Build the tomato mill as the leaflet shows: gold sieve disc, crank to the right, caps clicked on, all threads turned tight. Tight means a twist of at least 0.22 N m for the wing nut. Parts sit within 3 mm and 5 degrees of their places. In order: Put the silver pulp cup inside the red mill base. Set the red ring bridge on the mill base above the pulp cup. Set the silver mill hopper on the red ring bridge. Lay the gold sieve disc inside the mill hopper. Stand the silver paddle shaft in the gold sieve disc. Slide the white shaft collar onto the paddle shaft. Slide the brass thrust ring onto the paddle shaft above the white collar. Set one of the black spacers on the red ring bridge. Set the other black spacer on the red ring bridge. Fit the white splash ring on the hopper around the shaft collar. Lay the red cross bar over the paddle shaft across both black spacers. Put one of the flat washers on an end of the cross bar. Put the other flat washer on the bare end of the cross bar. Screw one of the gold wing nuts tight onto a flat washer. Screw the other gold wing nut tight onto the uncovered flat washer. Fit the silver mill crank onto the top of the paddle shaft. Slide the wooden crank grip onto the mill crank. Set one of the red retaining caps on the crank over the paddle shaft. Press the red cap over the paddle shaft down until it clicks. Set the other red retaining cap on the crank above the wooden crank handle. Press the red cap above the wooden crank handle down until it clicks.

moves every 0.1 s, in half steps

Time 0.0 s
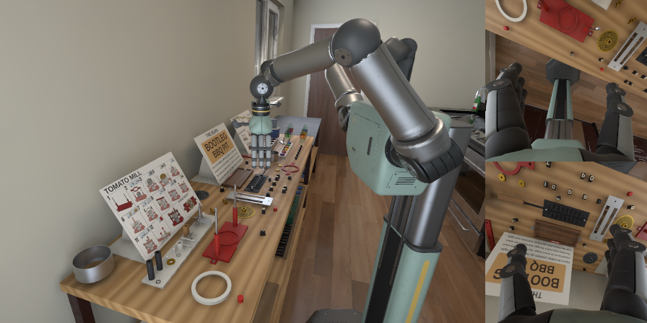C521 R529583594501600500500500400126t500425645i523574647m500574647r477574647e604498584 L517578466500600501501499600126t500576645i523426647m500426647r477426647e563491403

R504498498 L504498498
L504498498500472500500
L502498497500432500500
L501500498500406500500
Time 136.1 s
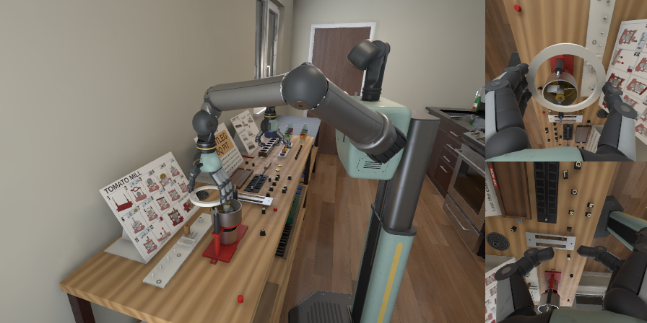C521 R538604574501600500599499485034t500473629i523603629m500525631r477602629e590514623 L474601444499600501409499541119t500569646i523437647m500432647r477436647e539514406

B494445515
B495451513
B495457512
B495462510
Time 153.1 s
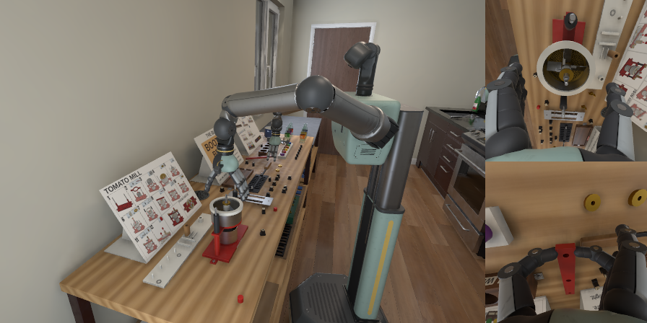C521 R561657675495599488466487407022t500479628i523581644m500519630r477585642e633558675 L486611464499600499406499534126t500576645i523426647m500426647r477426647e551521430

R541518485492500502500
R521532491
R506534497
R501530498
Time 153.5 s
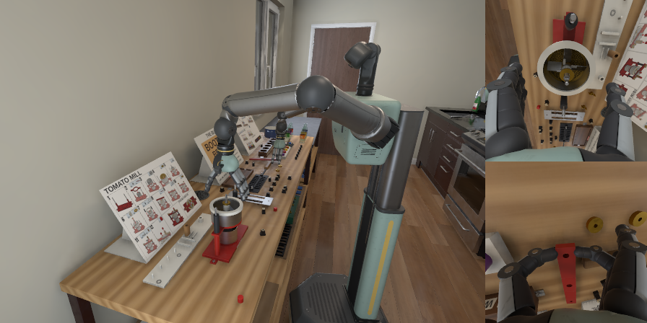C521 R566663673494599484466483407022t500479628i523581644m500519629r477585642e636558675 L486611464499600499406499534126t500576645i523426647m500426647r477426647e551521430

R501522498
R504514498
hold
hold
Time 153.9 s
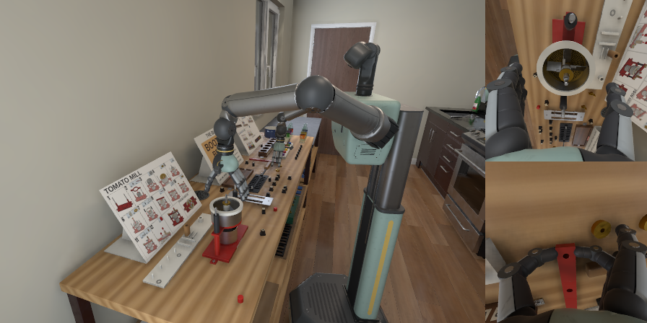C521 R566667673494599484466483407022t500479628i523581644m500519629r477586642e635559675 L486611464499600499406499534126t500576645i523426647m500426647r477426647e551521430

hold
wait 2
R500498500
R500498500
hold
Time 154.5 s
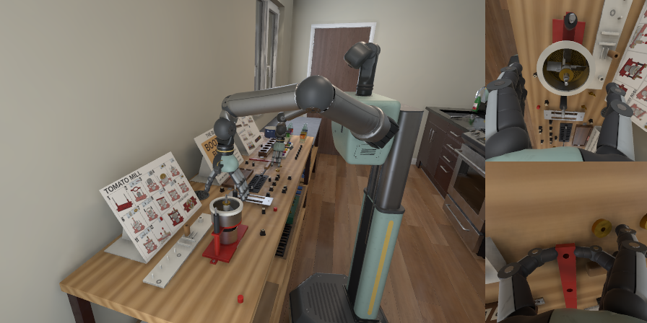C521 R566667674494599484466483407022t500479628i523581644m500519629r477586642e635559675 L486611464499600499406499534126t500576645i523426647m500426647r477426647e551521430

hold
R501496498t500506498m500490496r500502499
R501494498t500501500m500499500r500501500
Rt500499500m500501500
hold
Rt500499499m500500499
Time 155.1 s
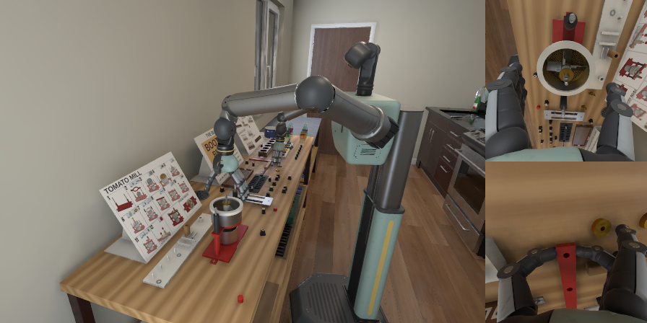C521 R566666674494599484466483407025t500478629i523581644m500520630r477585643e635559675 L486611464499600499406499534126t500576645i523426647m500426647r477426647e551521430

R501494498t500498500i500501499m500501500r500502499
R502480497t500495500i500504498m500505500r500504497
R501466498t500494500i500513492m500506500r500510493
R495458501504500500500t500495500i500514492m500506500r500511492
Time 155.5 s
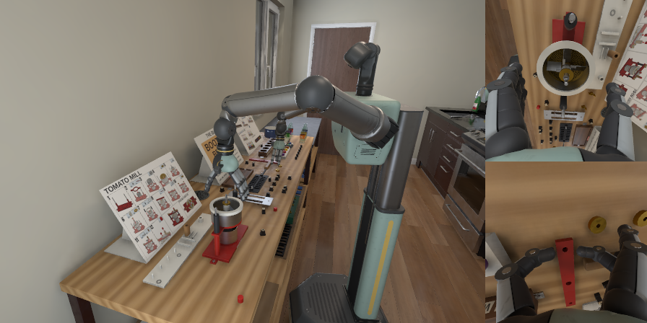C521 R566663674494599484466483407032t500474628i523585642m500524630r477588640e636558675 L486611464499600499406499534126t500576645i523426647m500426647r477426647e551521430

R482456503508500498500t500497501i500513491r500512491
R463470511510500494500t500498501i500510492r500509493
R449486517513500494500i500507494r500506495
R442496520515500495500i500505496r500503497
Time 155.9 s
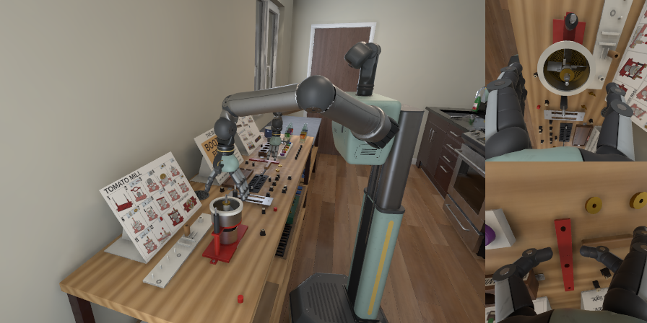C521 R558657676497600491466491406039t500471629i523600632m500527630r477601631e629558675 L486611464499600499406499534126t500576645i523426647m500426647r477426647e551521430

R442498520512500495500
R444502521511500497500i500501499r500501498e423496493
R448504518508500498500r500504497e427494490
R465512512505500499500r500504496
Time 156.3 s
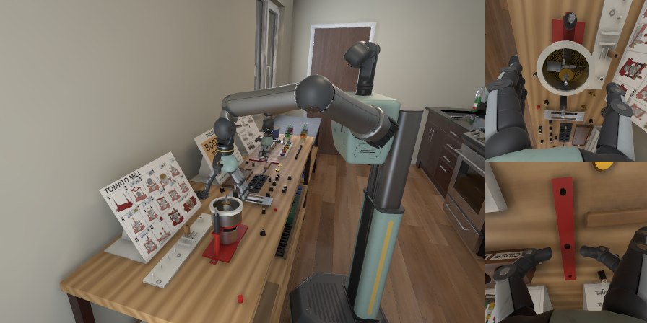C521 R545658681500600499466499406039t500471629i523601631m500528630r477600632e613557674 L486611464499600499406499534126t500576645i523426647m500426647r477426647e551521430

R483520506i500503497r500503497
R497516501m500500501
hold
hold
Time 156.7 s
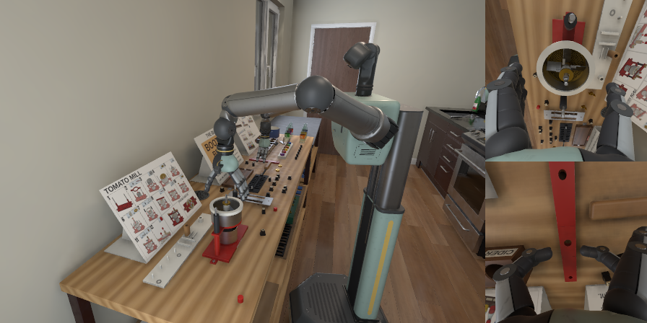C521 R543661683500600500466500406039t500471629i523600631m500528631r477602629e610558673 L486611464499600499406499534126t500576645i523426647m500426647r477426647e551521430

hold
R500510493
R497524489
R500530493
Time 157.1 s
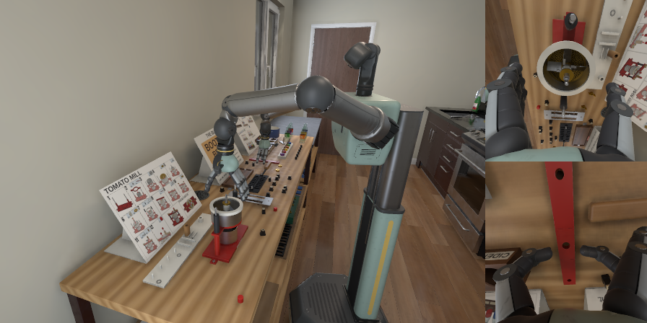C521 R543664682500600500466500406039t500471629i523600631m500528631r477602629e609559673 L486611464499600499406499534126t500576645i523426647m500426647r477426647e551521430

R502524497
R504512498
R504502498
hold
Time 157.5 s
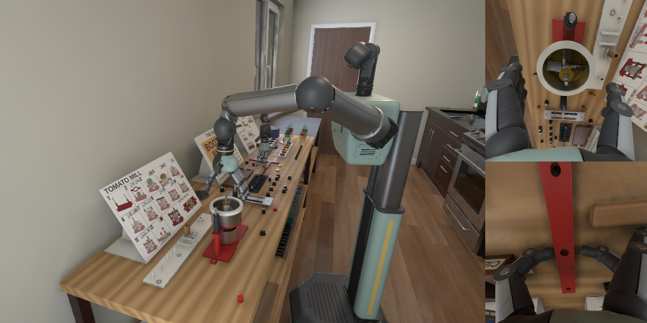C521 R543668681500600500466500406039t500471629i523600631m500528631r477602629e608560672 L486611464499600499406499534126t500576645i523426647m500426647r477426647e551521430

hold
R501498498t500502500i500502498m500498500
Rt500506500m500494500
Rt500509500m500491500
Rt500511500m500489500
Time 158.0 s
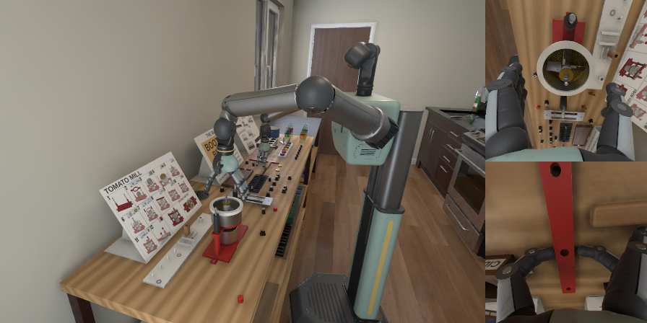C521 R543668681500600500466500406030t500475629i523600632m500523631r477602629e608560672 L486611464499600499406499534126t500576645i523426647m500426647r477426647e551521430

Rt500501499i500502498m500496498r500499501
Rt500503497i500499500m500491495r500495504
Rt500507494i500497503m500484489r500494505
Rt500509494i500494505m500484490r500494505
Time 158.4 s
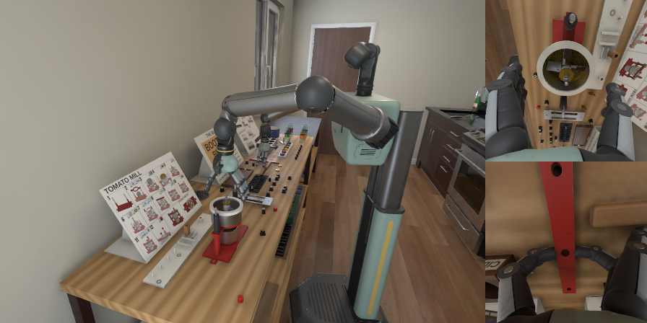C521 R543668681500600500466500406023t500477628i523599633m500518629r477599632e608560672 L486611464499600499406499534126t500576645i523426647m500426647r477426647e551521430

Rt500513494i500493505m500482491r500494505
Rt500512495i500492506r500494505
Rr500494505
R502494501r500493505
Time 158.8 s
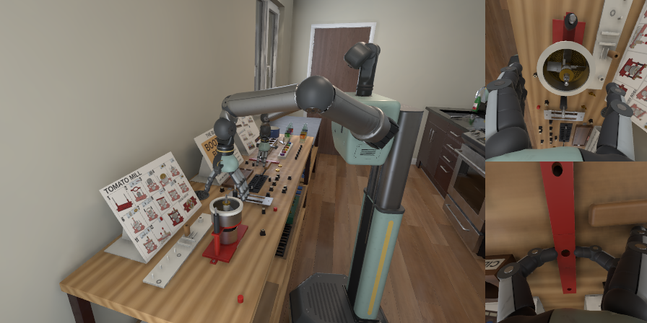C521 R543667681500600499466499406022t500479628i523596635m500518630r477596635e608560672 L486611464499600499406499534126t500576645i523426647m500426647r477426647e551521430

R503488499
R502474497503498499500i500493505m500481490r500494504
R500460488502492501500r500494504
R495454460502480501500r500494504
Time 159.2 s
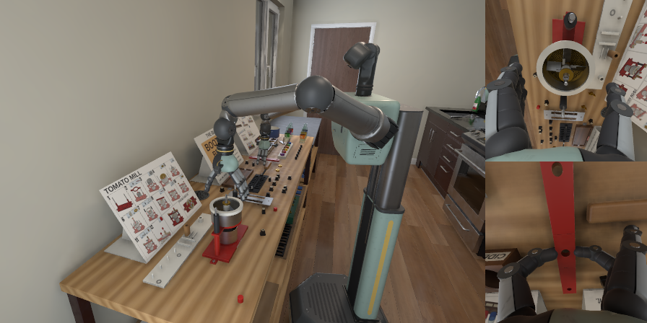C521 R543663681500600500468500405022t500479628i523589640m500518630r477589640e610559673 L486611464499600499406499534126t500576645i523426647m500426647r477426647e551521430

R491452432500470500500
R489456415501466498500
R487460411501466498500
R487462411500464500500i500501499r500501499e473484494
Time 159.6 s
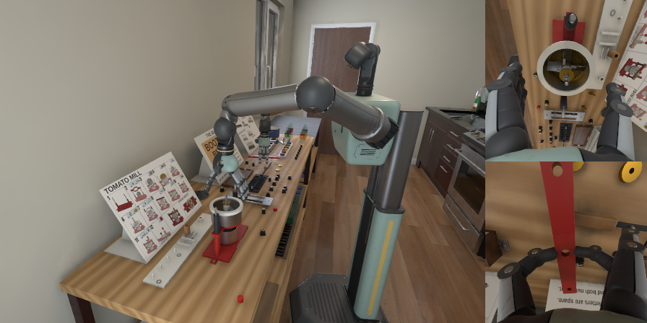C521 R540654664500600500492500400022t500479628i523588641m500518630r477585643e609557673 L486611464499600499406499534126t500576645i523426647m500426647r477426647e551521430

R487462411500464500500e468482491
R488462412500464500500i500500499r500500499e463482488
R489462411498464499500i500497502r500498501e458474485
R487462411498464499500i500495503r500496502e453464482
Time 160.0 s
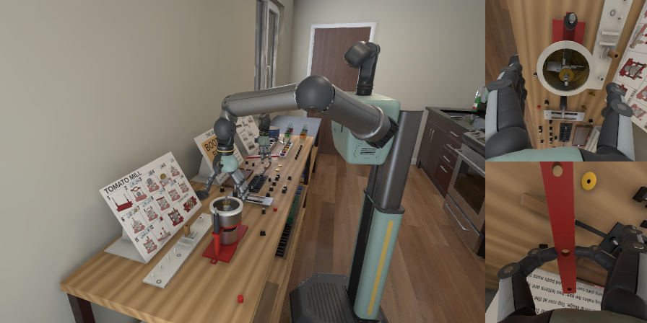C521 R537646645500600500520500402022t500479628i523587641m500518630r477584642e602552671 L486611464499600499406499534126t500576645i523426647m500426647r477426647e551520430

R487462411500464500500i500495503m500481489r500495502e450464478
R487462411500464500500i500498501e445454471
R488462412500466500500i500499500r500497501e446458469
R488462412500466500500e445456463
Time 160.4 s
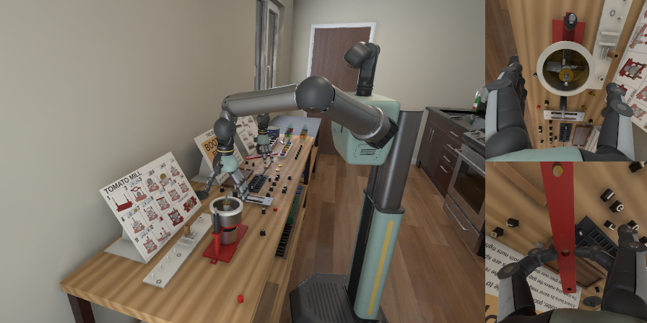C521 R533638626500600501546501411022t500479628i523583643m500518630r477579644e591543665 L486611464499600499406499534126t500576645i523426647m500426647r477426647e551521430

R490464418498466499500i500498501r500499501e449456461
R491470435498472499500i500497501e457468466 L503498499
R494478450500480500500e467482474
R499488474500490500500
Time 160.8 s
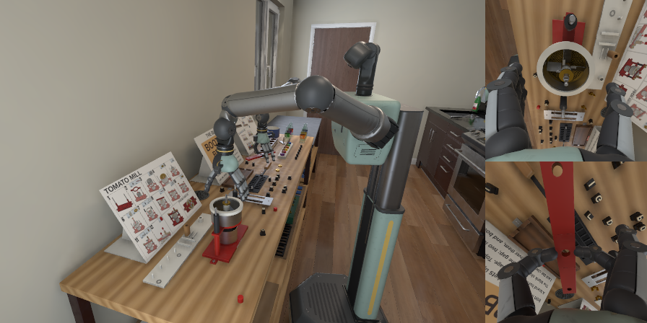C521 R531632611500600500563500423022t500479628i523580644m500518630r477578645e582536658 L486611464499600499406499534126t500576645i523426647m500426647r477426647e551521430

R502494492i500498501r500499500
hold
hold
hold
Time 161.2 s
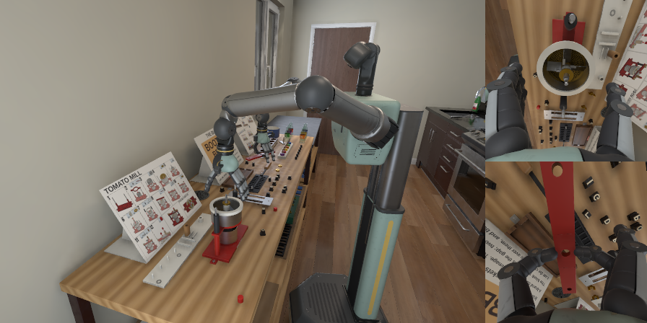C521 R531632610500600500564500424022t500479628i523578645m500518630r477577645e582536658 L486611464499600499406499534126t500576645i523426647m500426647r477426647e551521430

hold
hold
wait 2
B500502499
R503498499 B501508497
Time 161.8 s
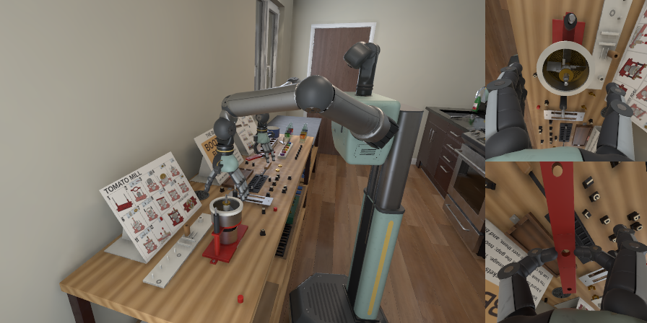C521 R531632610500600500564500423022t500479628i523578645m500518630r477577645e582536658 L486611464499600499406499534126t500576645i523426647m500426647r477426647e551521430

B503517495
B504526492
B505535489
R501496491 B506542487
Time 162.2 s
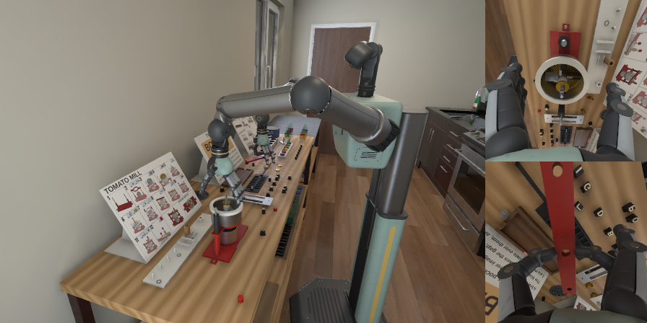C521 R530632601500600500562500422022t500479628i523578645m500518630r477577645e582536649 L481611456499600499407499537126t500576645i523426647m500426647r477426647e546521422

B507550484
B508555482
B509560480
B510563480
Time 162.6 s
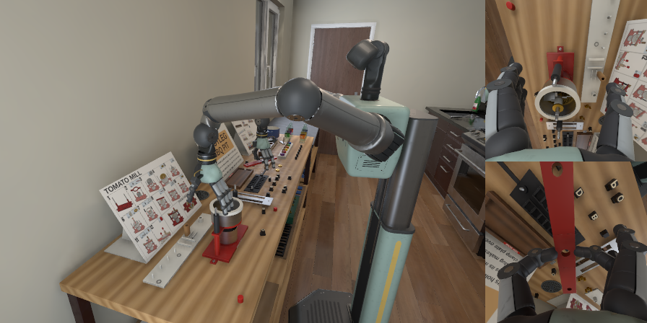C521 R529632582500600500558500418022t500479628i523578645m500518630r477577645e583536628 L471611441499600499409499542126t500576645i523426647m500426647r477426647e534521404

B510566479
B510567478
B510568478
B511567479
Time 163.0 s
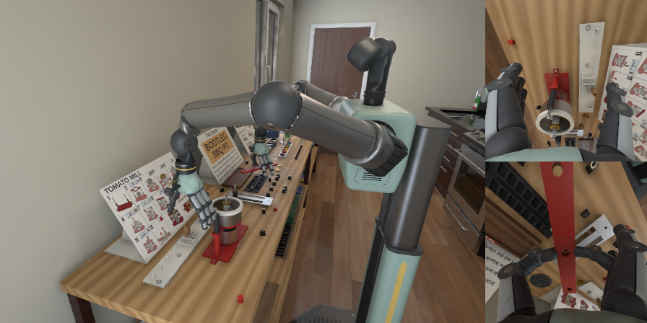C521 R525632561500600500552500415022t500479628i523578645m500518630r477577645e582536603 L458611423499600499412499548126t500576645i523426647m500426647r477426647e519521383

B510565479
B510562480
B509557481
B508552483
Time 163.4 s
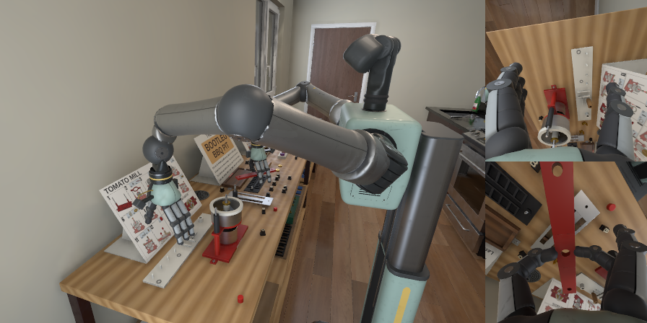C521 R520632541501600500547500412022t500479628i523578645m500518630r477577645e580536580 L444611408499600499415499553126t500576645i523426647m500426647r477426647e503521364

B506545485
B505538488
B504531490
B503522493
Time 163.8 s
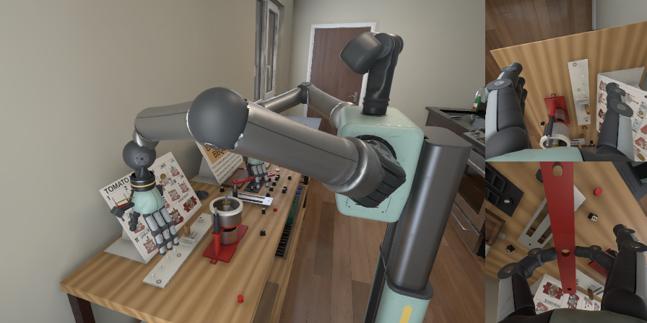C521 R517632530501600500544500410022t500479628i523578645m500518630r477577645e578536565 L437611399499600499417499556126t500576645i523426647m500426647r477426647e492521352

B502513496
hold
hold
R504498505499500502500
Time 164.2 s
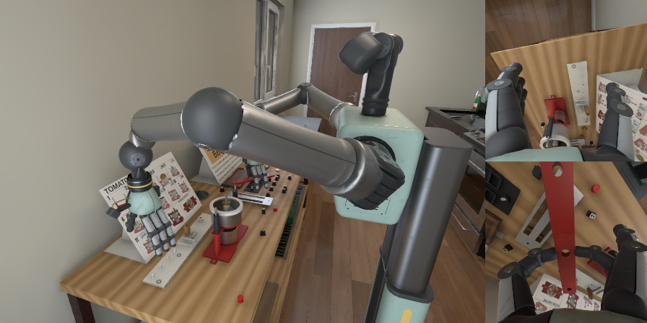C521 R516632529500600500543500410022t500479628i523578645m500518630r477577645e577536563 L436611399499600499417499556126t500576645i523426647m500426647r477426647e490521350

hold
hold
hold
R500498496
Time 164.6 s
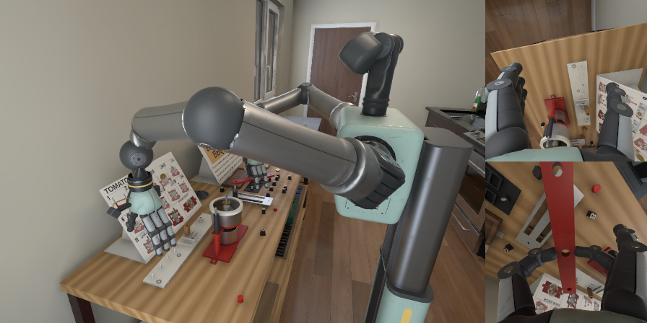C521 R516632529500600500543500410022t500479628i523578645m500518630r477577645e578536563 L436611399499600499417499556126t500576645i523426647m500426647r477426647e490521350

hold
hold
hold
Li500498499r500498499
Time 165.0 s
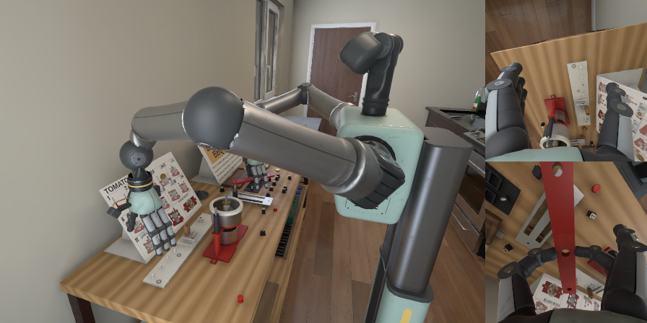C521 R516632529500600500543500410022t500479628i523578645m500518630r477577645e577536563 L436611399499600499417499556126t500576645i523426647m500426647r477426647e490521350

Li500490495r500490495
Li500486493r500486493
Li500481489r500481489
Li500483489r500483489
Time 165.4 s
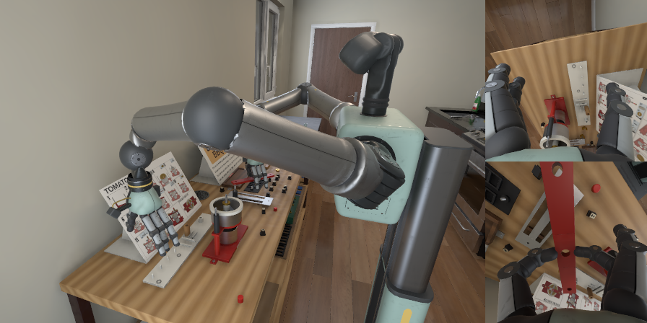C521 R516632529500600500543500410022t500479628i523578645m500518630r477577645e577536563 L436611399499600499417499556126t500576645i523410638m500426647r477409638e490521350

Li500487491r500487491
Li500491493r500491493
hold
hold
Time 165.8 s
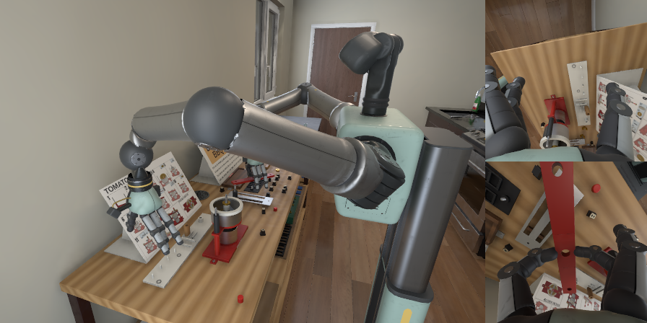C521 R516632529500600500543500410022t500479628i523578645m500518630r477577645e577536563 L436611399499600499417499556126t500576645i523399630m500426647r477398630e490521350

R501486498 L502504501500496500500t500496500m500504500
R502466497e502482497 L501512505500490500500t500493500i500499499m500507500
R500450493500496500500e500460488 L502518508500486500500t500490500m500510500
R496440486500490500500e496454484 L501518510500484500500t500489500m500510500
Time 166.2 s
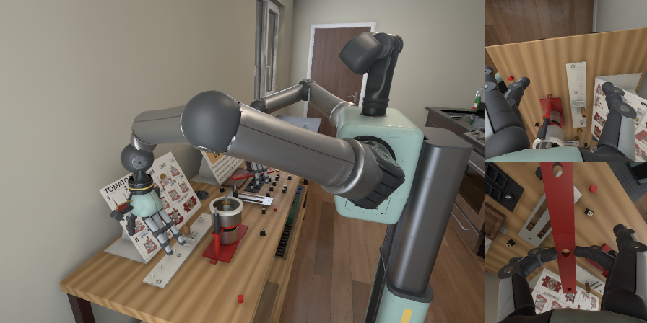C521 R515624528500600500545500411022t500479628i523578645m500518630r477577645e578531562 L436614400499600499413500549114t500567645i523398629m500436647r477398629e489522351

R492438474500484500500e487452479 L501520510500484500500t500491500m500510500
R488442465500480500500e479446469 L501520510502484501500t500492500m500510500
R482450455500480500500e471454467 L502520508502484501500t500494500m500511500
R479458444500480500500e462468466 L500520507500482500500t500494499m500511500
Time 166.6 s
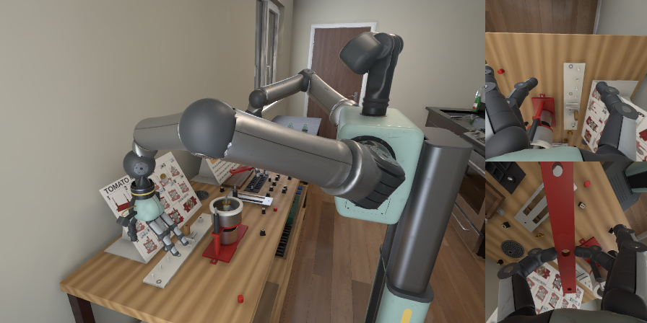C521 R512613520500600500558500418022t500479628i523578645m500518630r477577645e575521556 L436619403499600499407499538092t500558646i523397629m500448647r477398629e488525352

R474472437500478500500e451478465 L501520510500482500500t500494499m500511497
R472490433498478499500e444484461 L501520510500484500500t500493499m500511493
R471498430498480499500 L501520510499484502500t500492500m500511489
R473500431500480500500 L502520508499484502500t500491499m500510487
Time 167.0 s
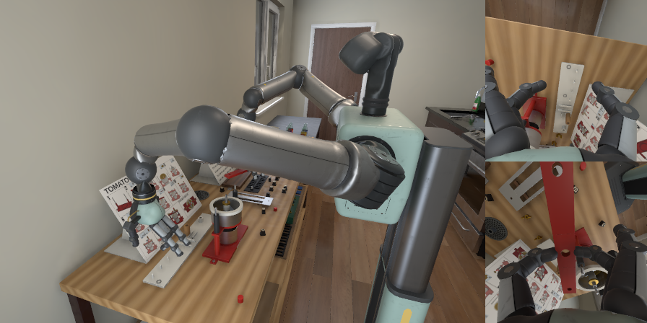C521 R505611505501600500570499429022t500479628i523578645m500518630r477577645e564516548 L435624405499600499403499525069t500551645i523397629m500464638r477398629e486528355

R473500431500478500500 L502520508502484501500t500491496m500510491
R472502428500478500500 L502520508502484501500t500491492m500510495
R472502428500478500500 L503522506500484500500t500491489m500510498
R471502430499478502500 L502520508500484500500t500490487m500506499
